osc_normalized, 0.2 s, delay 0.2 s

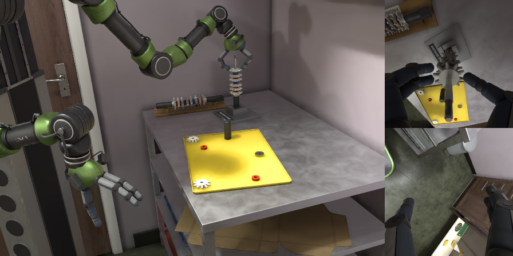R 304 -238 904, 57 -6 -82, 82 -7 57, 126, tips 0 -75 146, 12 74 147, -12 74 147. L 487 656 1010, 0 0 -100, 100 4 0, 47, tips 0 33 129, 12 -32 131, -12 -32 131. Base. Camera 699 -939 1435, -24 89 -39, 97 22 -7

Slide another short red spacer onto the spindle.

[0.000, 0.000, 0.000, 0.000, 0.000, 0.000, -1.00, 0.000, 0.000, 0.000, 0.000, 0.000, 0.000, 0.000, 0.000, 0.000, -0.002, 0.109, 0.067, 0.000, 0.000, 0.000, 0.38, 0.000, -0.013, 0.003, 0.000, 0.016, 0.000, 0.000, 0.013, 0.000, 0.000, 0.000, 0.000]
